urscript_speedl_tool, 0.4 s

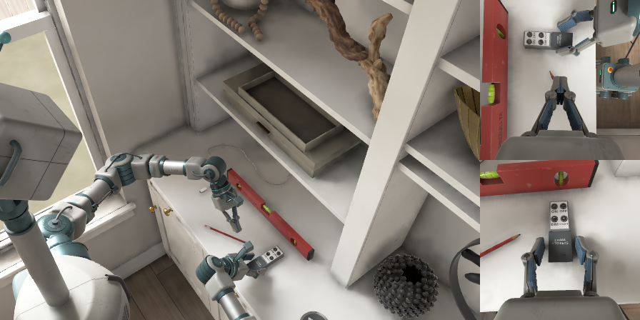R 48 1333 712, 64 64 43, 57 -1 -82, 55. L -16 1270 812, 33 82 -47, -82 -1 -58, 0. Base. Camera 1356, 0 75 66, 100 0 0

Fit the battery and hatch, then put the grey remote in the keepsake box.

speedl(in_tool([0.001, 0.001, 0.002, 0.01, 0.04, 0.01]), a=5) # right
rq_move(166) # right
speedl(in_tool([0.000, 0.000, 0.000, 0.00, 0.00, 0.00]), a=5) # left
rq_move(255) # left
set_base([0.000, 0.000, 0.000])
